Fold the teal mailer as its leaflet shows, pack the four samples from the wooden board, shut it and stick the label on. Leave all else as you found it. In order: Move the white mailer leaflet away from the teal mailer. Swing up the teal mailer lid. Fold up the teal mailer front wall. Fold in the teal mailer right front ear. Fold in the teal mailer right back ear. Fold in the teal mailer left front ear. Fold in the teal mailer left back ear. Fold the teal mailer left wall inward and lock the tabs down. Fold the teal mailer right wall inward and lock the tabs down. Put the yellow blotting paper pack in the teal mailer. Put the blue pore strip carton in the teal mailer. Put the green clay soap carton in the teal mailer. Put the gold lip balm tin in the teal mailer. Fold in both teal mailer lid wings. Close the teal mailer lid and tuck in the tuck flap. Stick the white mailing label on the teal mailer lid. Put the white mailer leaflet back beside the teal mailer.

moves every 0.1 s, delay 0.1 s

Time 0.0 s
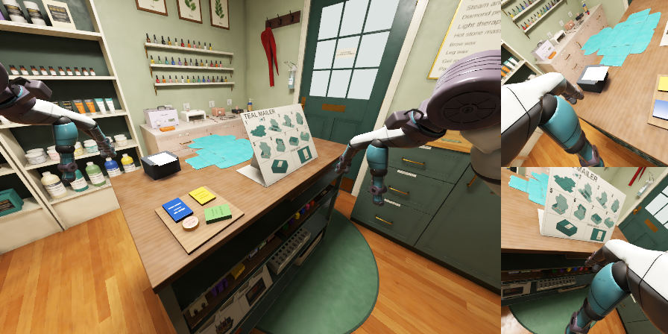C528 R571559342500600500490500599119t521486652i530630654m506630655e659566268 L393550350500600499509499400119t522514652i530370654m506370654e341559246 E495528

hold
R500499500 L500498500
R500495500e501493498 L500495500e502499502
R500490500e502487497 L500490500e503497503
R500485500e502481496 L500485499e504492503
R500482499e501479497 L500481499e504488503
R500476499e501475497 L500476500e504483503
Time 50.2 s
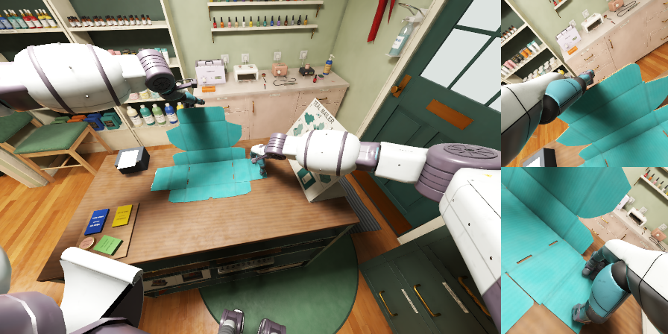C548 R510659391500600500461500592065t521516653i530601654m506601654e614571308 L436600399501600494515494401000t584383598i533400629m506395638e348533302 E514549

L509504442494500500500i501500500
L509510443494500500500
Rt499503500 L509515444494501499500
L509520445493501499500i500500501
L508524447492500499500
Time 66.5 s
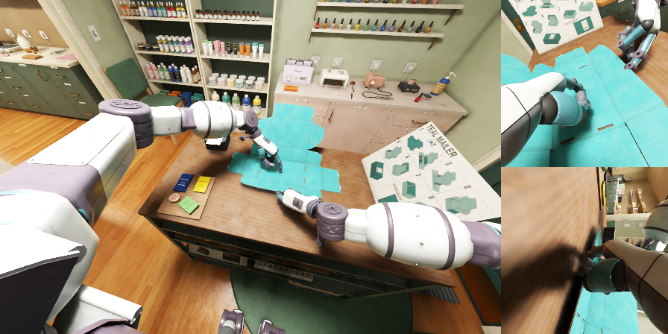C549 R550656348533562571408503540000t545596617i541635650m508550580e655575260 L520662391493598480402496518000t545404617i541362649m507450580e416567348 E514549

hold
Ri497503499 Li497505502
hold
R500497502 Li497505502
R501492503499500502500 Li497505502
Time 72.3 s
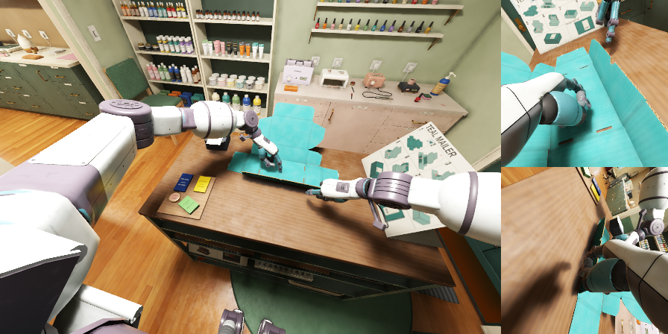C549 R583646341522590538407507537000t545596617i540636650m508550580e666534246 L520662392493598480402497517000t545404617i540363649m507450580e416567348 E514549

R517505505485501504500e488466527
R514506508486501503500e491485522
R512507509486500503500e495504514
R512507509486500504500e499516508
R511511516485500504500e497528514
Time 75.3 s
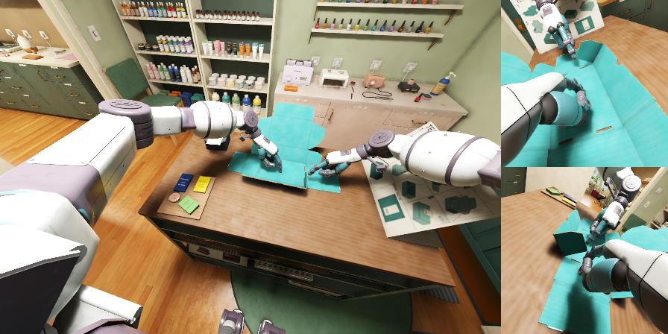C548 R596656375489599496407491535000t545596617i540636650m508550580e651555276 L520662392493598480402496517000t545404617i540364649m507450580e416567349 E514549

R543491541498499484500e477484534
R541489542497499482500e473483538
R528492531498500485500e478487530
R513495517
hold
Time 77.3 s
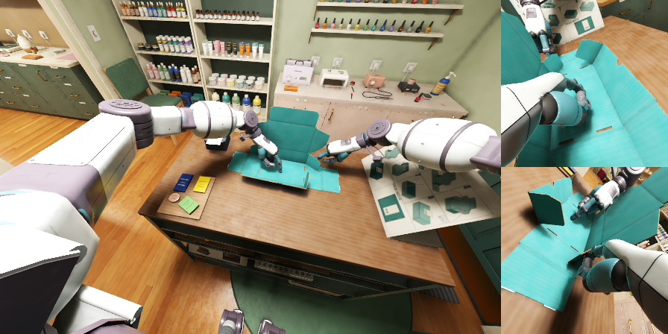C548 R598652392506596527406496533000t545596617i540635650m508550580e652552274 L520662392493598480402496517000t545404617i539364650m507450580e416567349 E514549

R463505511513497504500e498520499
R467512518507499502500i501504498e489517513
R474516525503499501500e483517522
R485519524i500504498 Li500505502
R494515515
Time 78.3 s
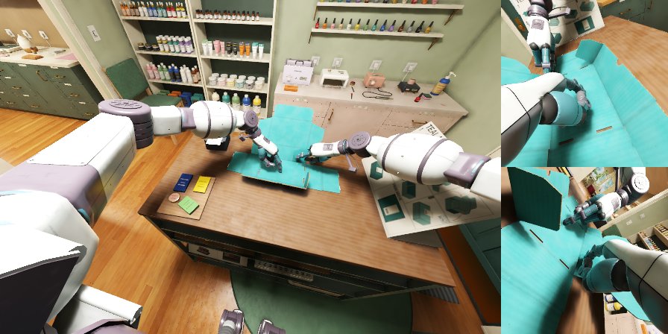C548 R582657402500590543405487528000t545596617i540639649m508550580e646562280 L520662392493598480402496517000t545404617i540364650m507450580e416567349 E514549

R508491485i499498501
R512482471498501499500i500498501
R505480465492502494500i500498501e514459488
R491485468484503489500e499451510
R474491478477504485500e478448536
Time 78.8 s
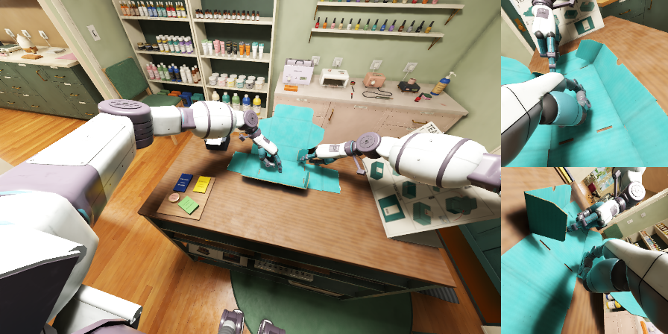C548 R584651391506593537405493531000t545596617i540636650m508550580e650549277 L520661392493598480402496517000t545404617i539365650m507450580e415567349 E514549

R465496487473505482500e463458551 Li500503501
R458496493470506479500i500500499e451475559
R456497491468507477500e444496560 Li500504501
R466500493476505482500e454507545
R483506497488503491500e474509524 Li499505501
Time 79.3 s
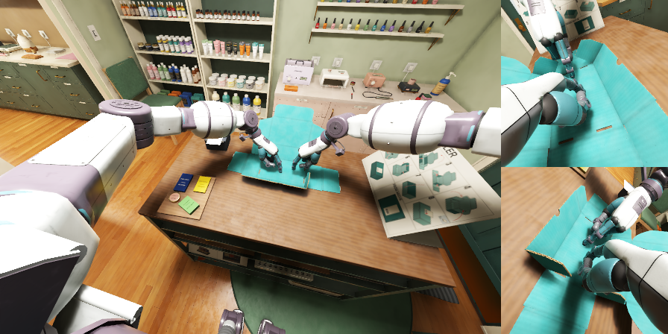C549 R568649381538592491413538532000t545596617i540635649m508550580e630540301 L520662392493598479402497517000t545404617i541363649m507450580e416567348 E514549

R498513499e490508508
R502514499 Li498506502
R501510500 Li498506502
Ri500499501 Li498506502
Ri500501501
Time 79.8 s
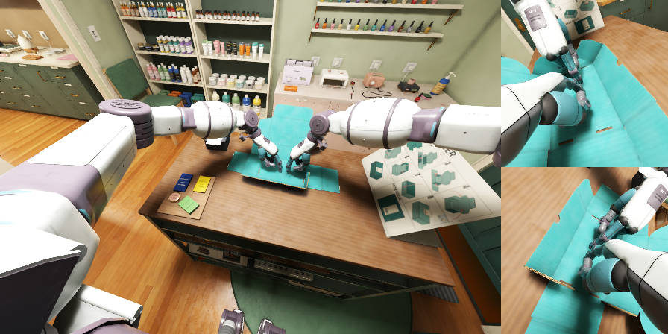C548 R566652381540590486415543531000t545596617i540635649m508550580e628543303 L520662392493598480402496517000t545404617i539364649m507450580e416567349 E514549

hold
Ri501503499 Li500506502
Ri501503499 L495500501i500507503
L484482504e488481501
Ri501505498 L472463506502500502500e474471498
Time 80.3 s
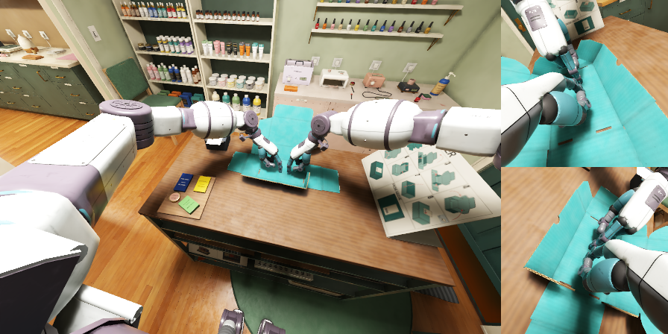C548 R566652381538591486414541531000t545596617i540633651m508550580e628543302 L519661392492598480402496517000t545404617i540365650m507450580e414565349 E514549

L463451505503500499500i500499500e459468491
L456456499505500495500i501495498e447476482
Ri500505498 L449467491508500491500i501494498e433486471
L444476485510500488500e425493461
Ri500506497 L443485477509500489500e427498455
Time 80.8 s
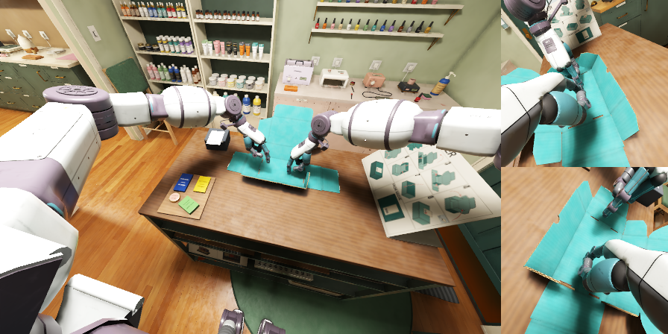C548 R566652381539591486414541531000t545596617i540634650m508550580e628543302 L499642391500599490401502517000t545404617i540365650m507450580e385554338 E514549

L447492470507500491500e436499453
Ri500507497 L453499463e447498455
Ri500506498 L459507459503500500500e457495460
Ri500507498 L469520460508499506500e467493467
Ri500506498 L480529469513499511500e480493480
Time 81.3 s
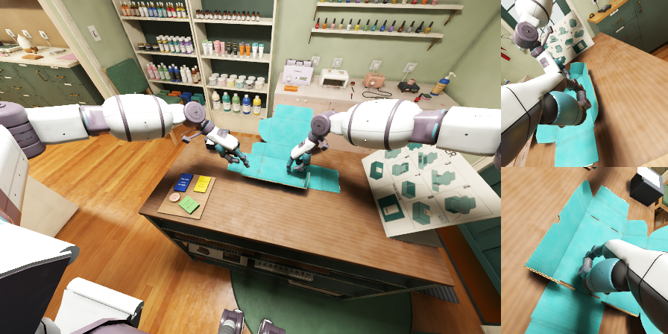C548 R566652381539591486415542531000t545596617i540634650m508550580e628543302 L475640375509600502402508517000t545404617i540364650m507450580e360552316 E514549

L496532491510499513500e503498504
Ri501507497 L508532512502500512500e523504525
L514528529493500509500e536509536
Ri502507497 L514521536489500505500e538511534
L512508538491500500500e531510525
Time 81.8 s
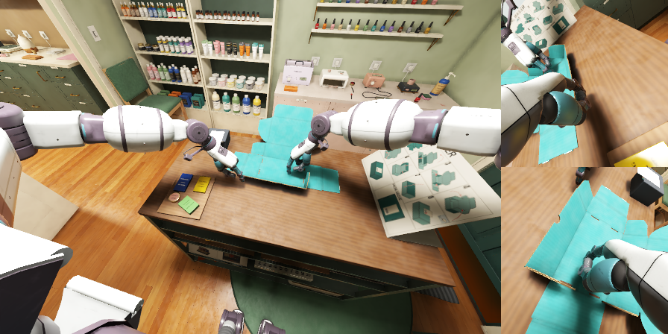C548 R566652380539591486415542531000t545596617i540635650m508550580e628543302 L474654375491599507402489516000t545404617i540364650m507450580e369554325 E514549

L512498535495500496500e522509516
L518492528498500491500e515511510
Ri500506498 L526493519498500487500e513515507
L533497509498500487500e513516506
L536501501497499490500i499499499e515515507
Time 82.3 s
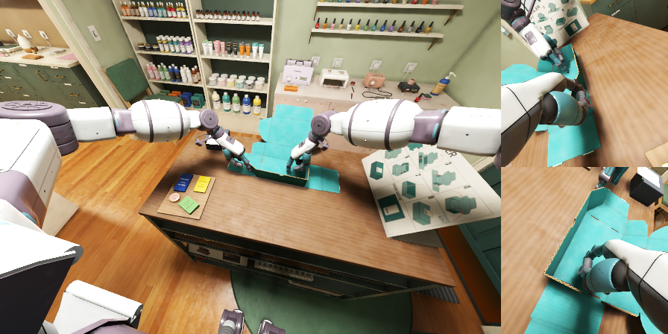C548 R566652381539591486415542531000t545596617i540636649m508550580e628543302 L484653389503600499402504518000t545404617i541365650m507450580e378561331 E514549

L537507490495499496500e518512510
L526509490494499500500i499496498e517508510
L504504505496500500500e509504506
L480499525498500500500e502501501
L468502539e503504501
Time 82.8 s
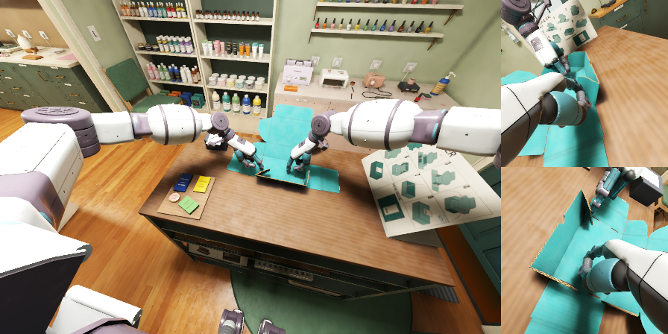C548 R566652381539591486414541531000t545596617i540637649m508550580e628543302 L495654388509599492402510517000t545404617i539364649m507450580e384564335 E514549

Ri500505498 L468508545500498501500i501499500e510505505
L472509549501494506500i501500501
L476502552503488511500
Ri501506498 L480494553504483516500i500501501
L482490548504482517500i500501500e517473515
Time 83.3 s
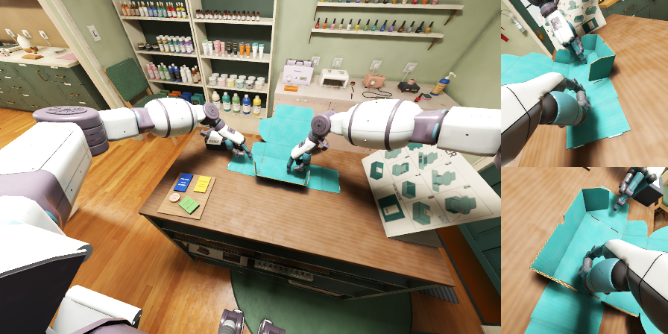C549 R566652381539591486414541531000t545596617i540636650m508550580e628543302 L480656411501600493400501506000t545404617i540363650m507450580e391562339 E514549

L490492530503488512500
Ri501506497
Ri501507497 L499502501
Ri501506497
hold
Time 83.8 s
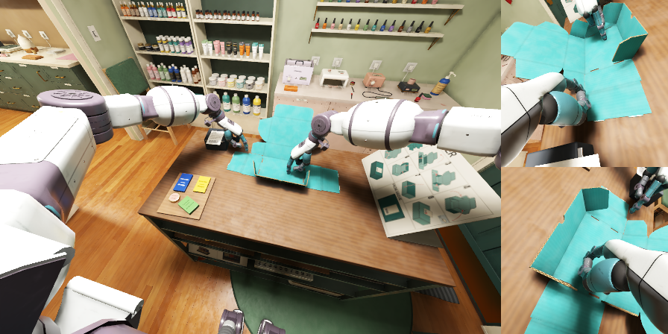C548 R566652381539591486414541531000t545596617i540636650m508550580e628543302 L476654421488599495401487492000t545404617i540364650m507450580e394557342 E514549

hold
hold
Ri501505498 L502501502
L503502503
Ri500505498
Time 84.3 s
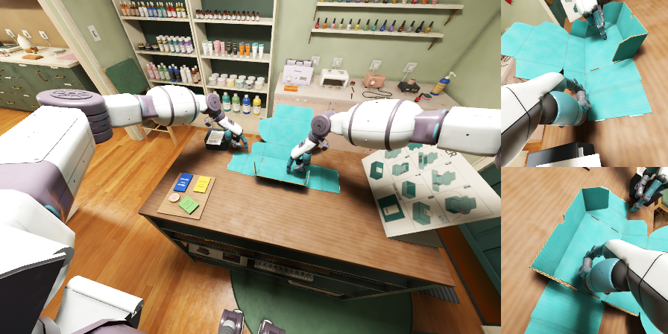C548 R566652381539591486414541531000t545596617i540636649m508550580e628543302 L476653422488599496401487492000t545404617i540364650m507450580e394557342 E514549

hold
hold
L501498523501495505500
L503496541502491508500
L515498538502492505500
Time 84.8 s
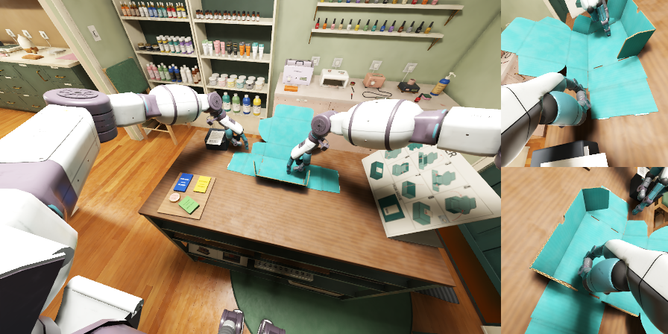C548 R566652381539591486415542531000t545596617i539636650m508550580e629543302 L477653430483598496403482486000t545404617i540364650m507450580e401557345 E514549

L524506516501497500500e523502509
Ri501505498 L526510492502499496500e504503501
Ri500505498 L521508478503501494500e486502494
L511504469507505492500e467502486
L505503463511511490500e456505480
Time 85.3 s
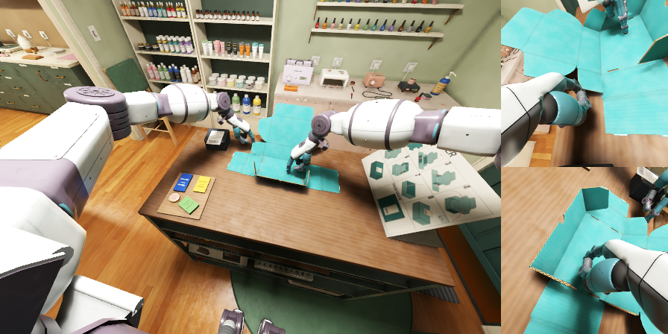C549 R566652381539591486414541531000t545596617i540636650m508550580e628543302 L487655427489599500402489484000t545404617i539364650m507450580e401558345 E514549

L508496466516514486500
L517490473518516482500
L527493482516515484500i501499500
L533499491512514489500
L538504500508513495500i502498499e519518507
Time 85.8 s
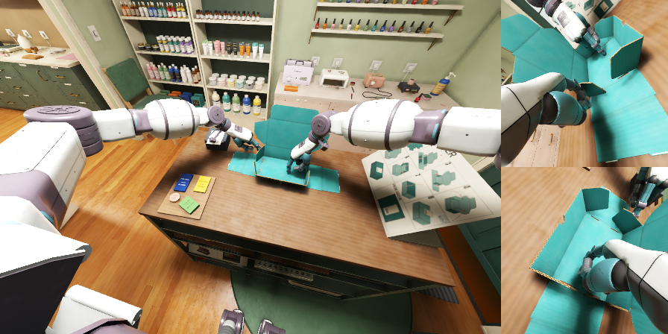C548 R566652381539591486415542531000t545596617i540636650m508550580e629543302 L498652416515595526401513509000t545404617i539366651m507450580e387566336 E514549

L534506505504512499500
L509501498502508501500i501496498
Ri501505498 L479493486i500496498
L457482475500499501500
R498503499499500496500 L456475468498496500500i499499500e452475474
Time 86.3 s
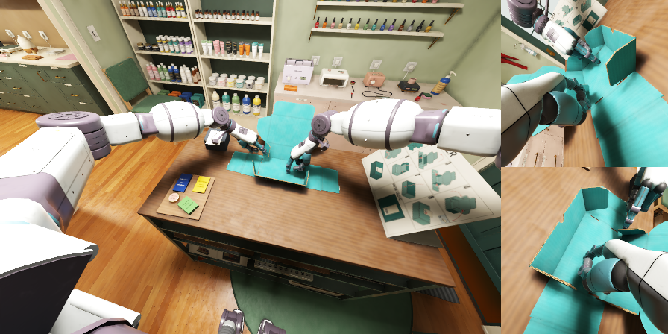C549 R566652381538591486414541531000t545596617i541637649m508550580e628543302 L497650411518594529403512520000t545404617i541362649m507450580e383566333 E514549

R500488503i500504499 L465474467494488502500i499501501
R503471507 L475476470491480504500i499502501
R505459506501504499500i500498501e504474495 L483478473489476505500
R502463498503510502500i499496501e511474488 L487481476488476505500
R498469491505515504500i499496501 L489485477488476505500
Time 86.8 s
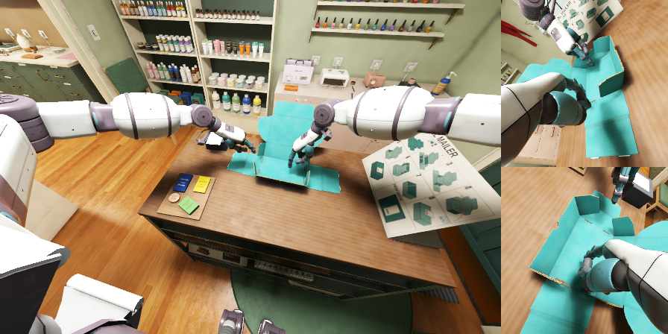C549 R567639382539591485417542536000t545596617i540638649m508550580e630535300 L484638396504598520401507488000t545404617i540364650m507450580e368549324 E514549

R496476486507520505500 L489485478488474505500
R495483482508525506500 L489484477487471506500
R493490478509528507500 L488482476486469507500e490496491
R492493475510530509500e528500468 L487480474486467507500
R491492474511531509500e532521463 L487482476487470506500
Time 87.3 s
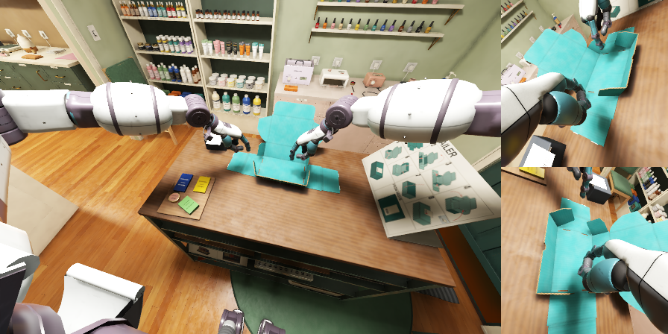C549 R563630373522596485437526573000t545596617i540637649m508550580e643528286 L477629383490599496420490441000t545404617i540364650m507450580e363543320 E514549

R491493472511533509500e533543460 L492489485492482504500
R492492472512533509500e527543463
R492493472512534509500 L501501500
R491493476511530508500
R493496485506518505500
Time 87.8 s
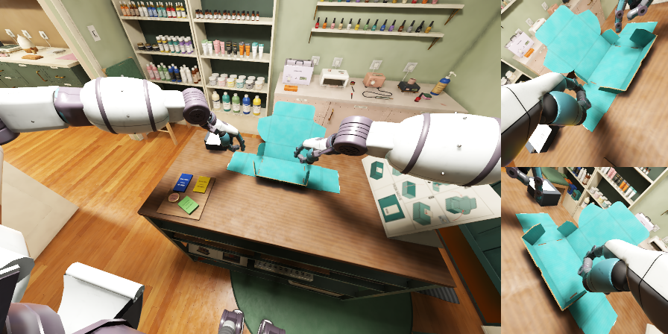C549 R558626360502600498485502599000t545596617i540637649m508550580e655544270 L475625379488599488430483430000t545404617i540364650m507450580e362542319 E514549

hold
hold
hold
hold
hold
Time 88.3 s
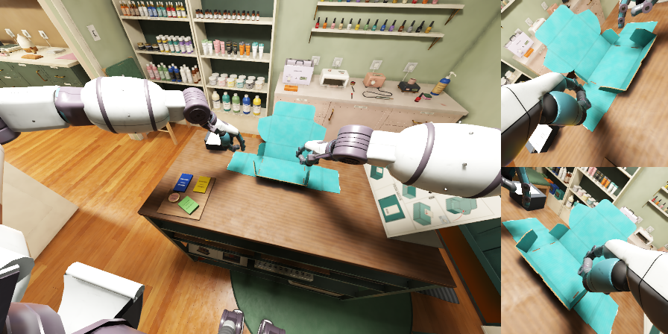C549 R557626358500600500490500600000t545596617i540637649m508550580e655546269 L475626379488599488430483431000t545404617i540364650m507450580e362542319 E514549

L499500499
L499499498
hold
hold
hold
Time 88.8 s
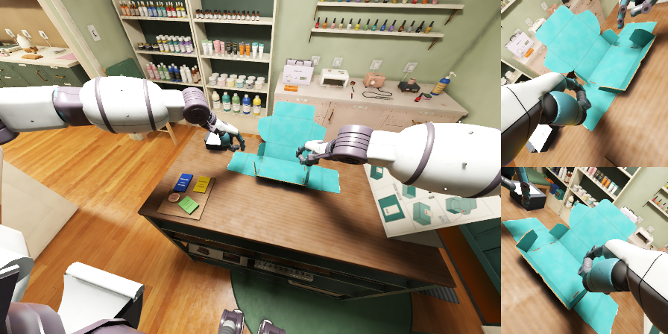C549 R557626358500600500490500600000t545596617i540637649m508550580e655546269 L475625379488599488430483431000t545404617i540364650m507450580e362542319 E514549

Lt500501501
Lt499512513i498501501m500501508
Lt494538531i494503503m500495536
Lt485582537i492507504m499466565
R500500500 Lt480592523i492506503m499428563
Lt483567506
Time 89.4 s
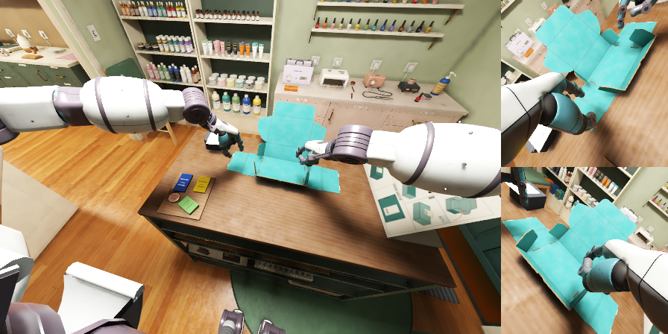C549 R557626358500600500490500600000t545596617i540637649m508550580e655546269 L475625379488599488430483431061t532476657i532369653m506420645e362542319 E514549

Lt490537494m499459509
Lt496515496m500478500
hold
hold
hold
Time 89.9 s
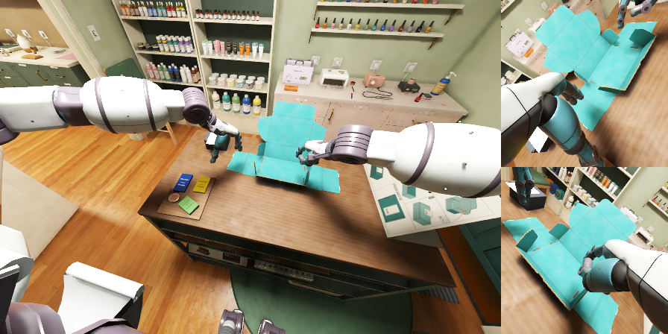C549 R557625358500600500490500600000t545596617i540637649m508550580e655546269 L475625379488599488430483431119t522514652i530370653m506370655e362542319 E514549

Rt500499500
Rt499488513i498498501m500499508
Rt494458533i495496503m499505537
Rt488425537i492495504m499534564
Rt483417524i492495503m499572562
Rt483432505m499566536
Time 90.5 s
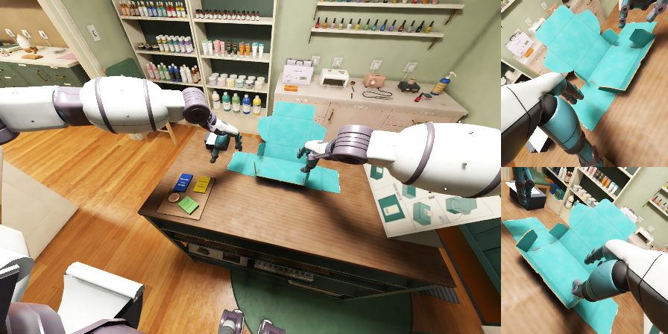C549 R557626358500600500490500600057t534528657i532632653m507580645e655546269 L475625379488599488430483431119t522514652i530370653m506370655e362542319 E514549

Rt487458495m499541510
Rm499522500
hold
hold
Rt500499500m500502500
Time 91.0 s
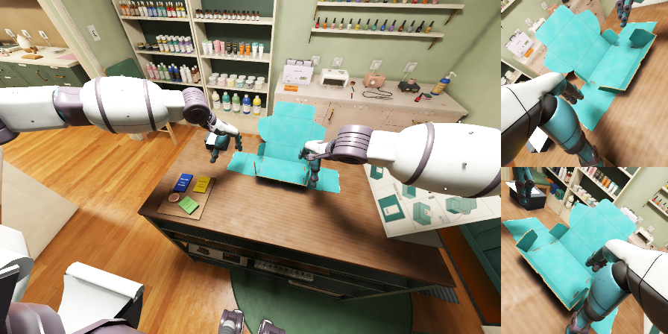C549 R557625358500600500490500600119t521486652i530630653m506630655e655546269 L475625379488599488430483431119t522514652i530370653m506370655e362542319 E514549

R499501499501501500500t500502501i500497501m500497500 L501500499499496500500t500498501i500502501m500502500
R495502498503502500500m500497500 L504499496497487501500t500496501i500503501
R492503496504504499500m500498500 L507497492494478502500t499500500i501500500m499500500
R490503495504504499500t500503501i500496501m500497500 L508496491493473502500t500498501i500502501m500503500
R490503495504504500500t500509502i500496501m500498500 L508496490493472502500t500495501i500505501m500504500
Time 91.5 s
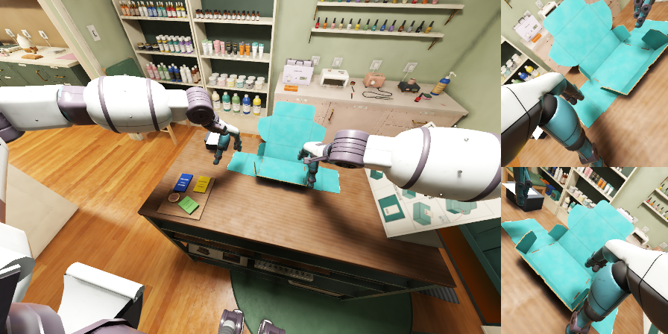C549 R555626357501600504495496600117t521489653i530626655m506627655e654548270 L477624376491597478450477416119t521512653i530372654m506371655e364542322 E514549

R490504496505504500500t500502501i501500500m500499500 L508497490493472502500i500506501e514496513
R490504495505505499500t500503500i500499500m500498500 L508497491493472503500t500495500i500502500m500504500e514495513
R490504495505505499500t500502499i500497499m500495500 L508497491493472503500t500496500i500497498m500504500e516496514
R489503495505504499500i500496500 L507497491492473502500t500496500i500497498m500504500e514497512
R489505495504504500500t500504500i500497500m500495500 L506499491492473501500t500496500i500501498m500504500
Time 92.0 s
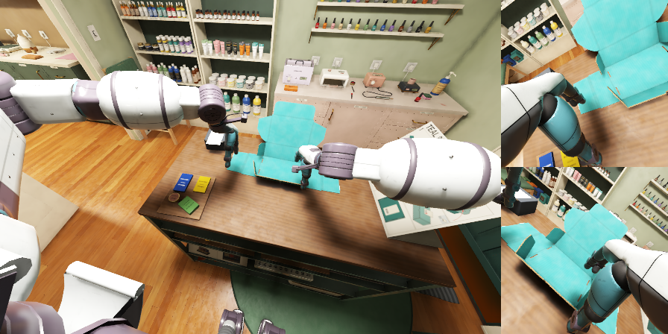C549 R550628355502599512502488599105t522496653i530621655m506622654e652553274 L482623371502593464496464407103t522503653i530383657m506378655e371540328 E514549

R490503496505505499500t500505500i500495500m500495500e493508509 L504501493492473500500t499496500i500496498m500504500
R490503496505505499500t500505500i500496500m500495500e492507510 L501504496491473498500t499496500i500490497m500505500
R489504495505504499500t500505500i500495500m500495500 L498509499490473496500t500496500m500505500
R489505495504504499500t500505500i500496500m500495500 L493514502490474494500t500496500m500505500
R489503496505504499500t500505500i500496500m500495500 L492515504490475492500t500497500m500505500
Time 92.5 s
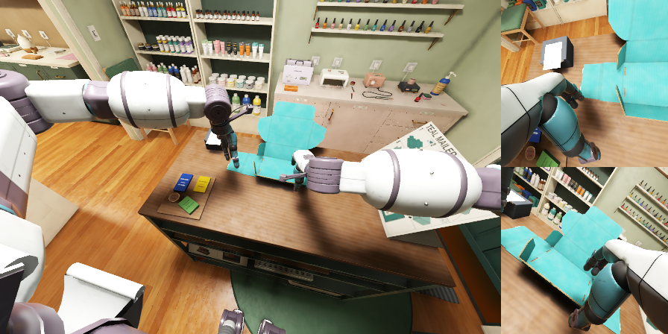C549 R545630353504598520510480597091t522503653i530615655m506615654e648558278 L483625369526586456536449421098t521497654i530373654m506385655e372543328 E514549

R489504496505504500500t500504500i500496500m500495500 L490516506490475491500t500497500m500505500
R490505495505505500500t500504500i500496500m500495500 L490517505490475490500t500497500m500505500
R490505496505505499500t500504500i500496500m500495500 L490517505491474490500t500497500m500505500e486509487
R490505497504504499500t500504500i500495500m500495500 L491517504491474490500t500495500m500505500e487507487
R490506498504504499500t500504500m500495500 L491518505491475490500t500497500m500505500
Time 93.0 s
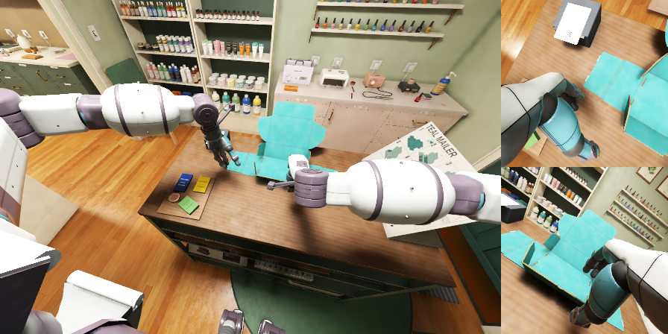C549 R540632351506596528517472594078t522509653i530608655m506607654e643565283 L479633371558572461554431453090t522493653i530373654m506393655e365548322 E514549

R491506498504504499500t500504500i500495500m500495500 L491518504490475490500t500497500m500505500
R492508498504504499500t500504500i500496500m500495500 L490519504490475491500t500497500m500504500
R494507499504503500500t500504500i500494500m500495500 L492516503492477492500
R495508500503502500500t500504500m500495500e492507507 L495509502495486495500t500497500
R497508501502502500500t500505500i500495500m500495500e493505506
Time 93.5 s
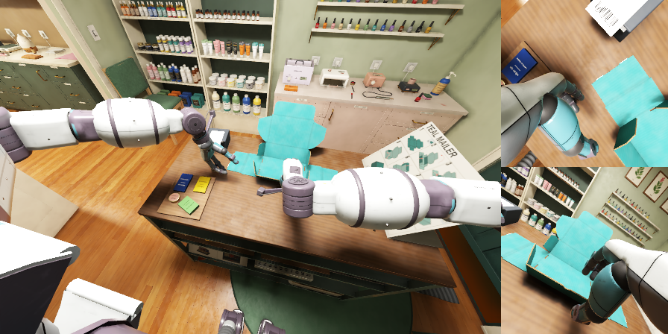C549 R536635351508594533523465591064t522515653i530601655m506599655e638571287 L477641373579558478556418485083t522488654i530373654m506398655e360553316 E514549

R498508503i500495500m500495500 Lt500498500
R500508504501501500500t500505500i500495500m500495500 Lt500498500
R500508504i500495500m500495500 L500501500t500495500i500507502m500503500
R501508504t500505500i500494500m500495500 Lt500502500i500502501m500501500
R501507504i500494500m500495500 Lt500500499i500504500
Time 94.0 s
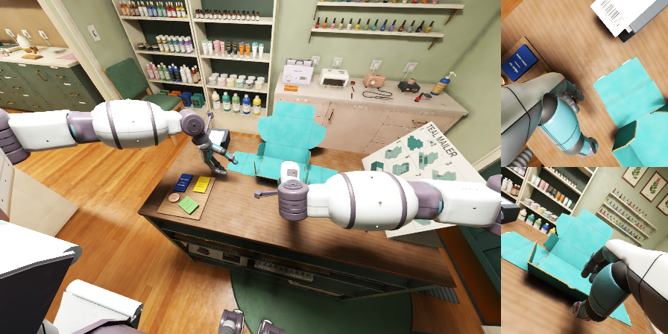C549 R536639353509593535524464590050t522521653i530593655m506591654e636573288 L477641374579557478556418486076t522485654i530376655m506400655e360553316 E514549

R501507504t500506500i500494500m500495500 Li500505500
R501507504i500494500m500495500 Lt500499500i500509499
R501507504t500504500i500494500m500495500 Li500510499
R501508504t499504500 Li500509500
R501507504t499504500e498500502 Li500509500
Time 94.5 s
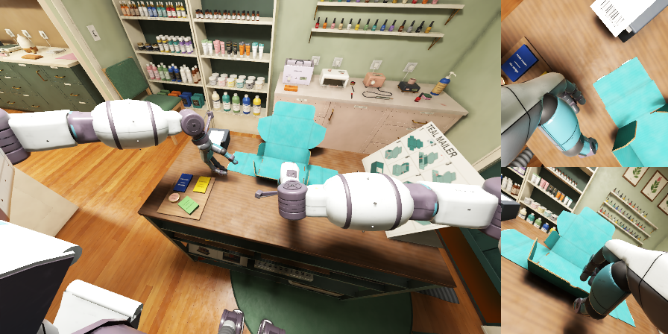C549 R536642355509593535524464590035t522528653i530584655m506584654e636575287 L477641374579557478556418486071t522486653i530389655m506399655e360553316 E514549

Rt500505500 Li500510500
Rt500505499i500497499m500498499 Li500504500
Rt500502500i500501500m500501500 Li500504500
Ri500501500m500501500 Lt500493500i500504500m500502500
Ri501500500m500500501 Lt500501500i501500500m500499500
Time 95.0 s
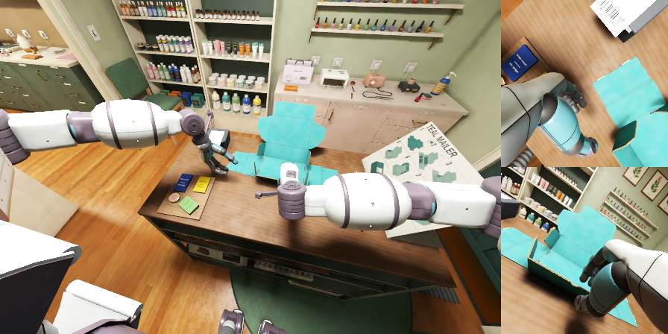C549 R537643355509593535524464590030t521533653i530583655m506583654e635575288 L477640374579557478556418485065t522484653i529398655m506400655e360553316 E514549

R501507504t500503500i500497500m500497500 L500506500t500501500i500501500
R501516509t500505499i500496499m500498499 L501515501
R502524513t500501500i499500500m500499500 L501522502i500501500
R503524515t500502500i500498500m500497500e494509502 L501522503
R503517511t501507499i500496500m500498500e495504502 L501516502
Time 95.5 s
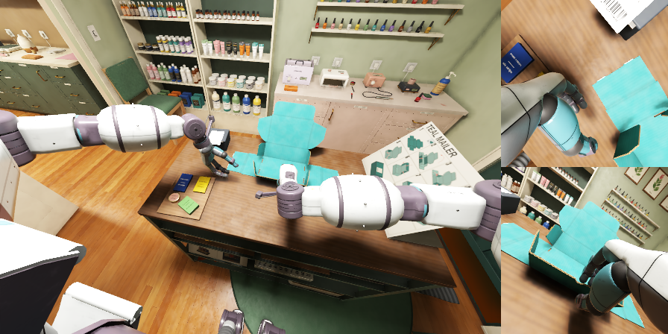C549 R537651360509593534524464590025t521535653i529581654m506581654e634578288 L477648374579557478555418486066t521485653i530399655m506399655e361556317 E514549

R502508505t500499500i500501500m499500500
R500501500501500500500t500501500i500499500m500499500 L500501500
Rt500508498i500494498m500496499
Rt500499500i500501500m500500501
Rt500500501i500499501m500498501
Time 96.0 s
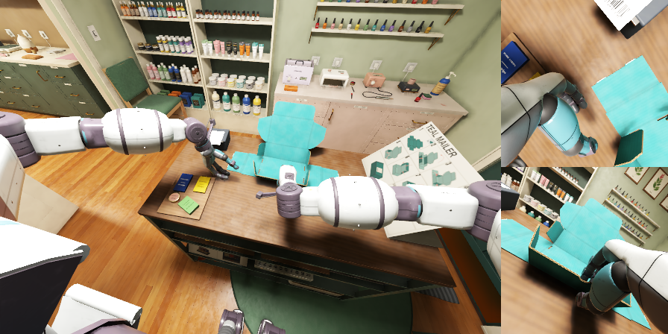C549 R538653361509593535524464590014t522542652i530576653m506577654e633579289 L477650375579557478556418485066t521485653i530399655m506399655e362557318 E514549

Rt499500501i500499501m500496500
Rm500494500
Rt500505500i500494500m500494500
Rt500504500m500500499
Rt500504500i500495500m500501499
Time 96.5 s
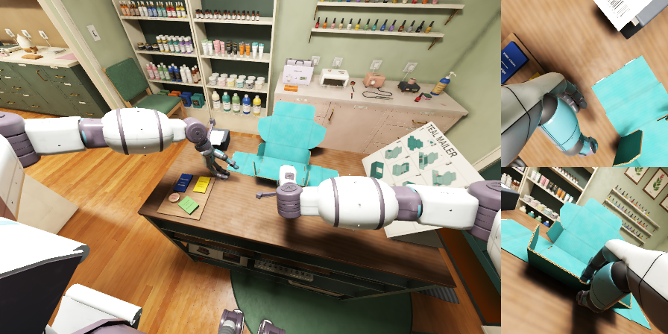C549 R538653361509593535524464590008t521543653i530572655m506573655e633579288 L477650374579557478556418485066t521485653i530399655m506399655e362557318 E514549

Rt500504500i500494500m500502500
Rt500504500i500499500
Rt500504500
Rt500504498i500495498m500498499
Rt502515494i500486495m500494497
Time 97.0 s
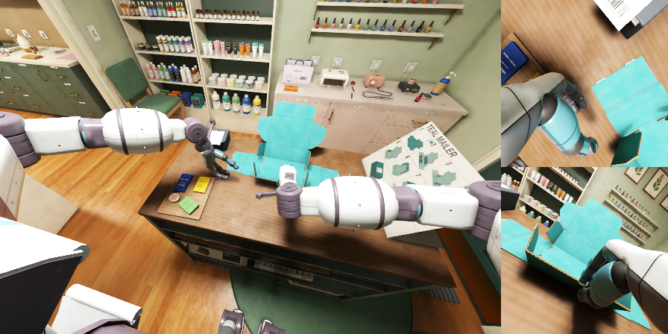C549 R538653361509593535524464590004t521548653i530570655m506574655e633579288 L477650374579557478556418486066t521485653i530399655m506399655e362557317 E514549

Rt503526489i499478491m500491496
Rt504530487i499477490m501491496
Ri499477490
hold
hold
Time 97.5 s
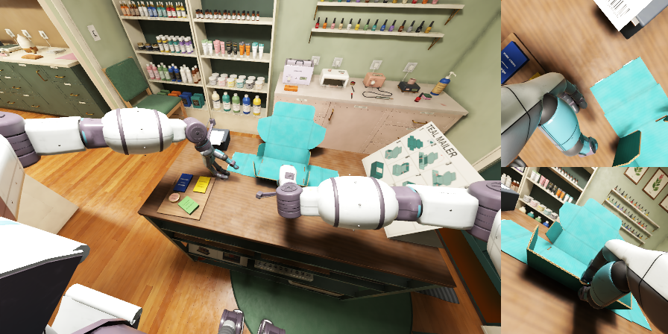C549 R538653361509593536524463590000t522550652i532568655m507569652e633579288 L477650374579557478556418486066t521485653i530399655m506399655e362557318 E514549

hold
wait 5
L500499501
hold
hold
L499500501
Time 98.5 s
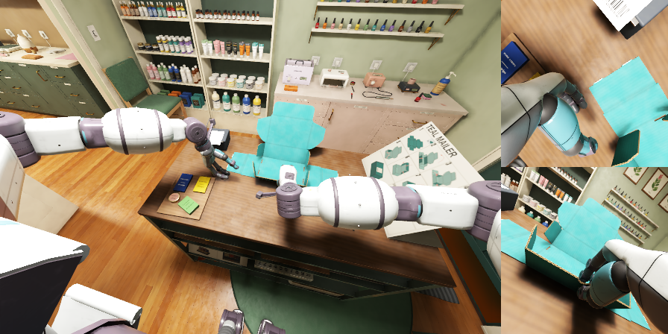C549 R538653361510593536525463590000t523550652i533567655m507569652e633579288 L477649375579557478556418486066t521485653i530399655m506399655e362557318 E514549

hold
hold
R501491504495499501500
R502480508491499502500
R502472512489499503500e506473505
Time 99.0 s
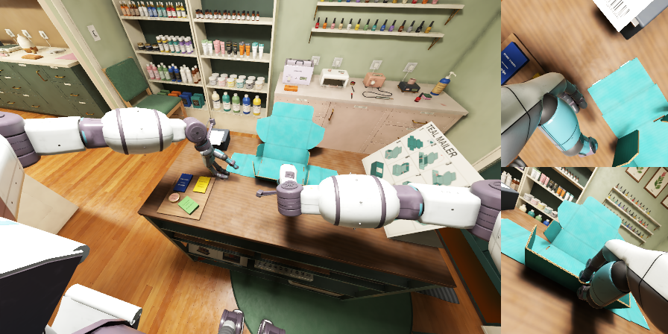C549 R538650362508595531524468592000t523550652i533567655m507569652e634576289 L477649375579557478556418486066t521485653i530399655m506399655e362557317 E514549

R502473510489499503500e505472505 L501500502
R502472511489499503500e505473504 L505502513500499500500
R503473510490499503500e504476503 L509502526
R502482507493500502500i496477489 L512502534e520501519
R501496501498500501500 L511501534
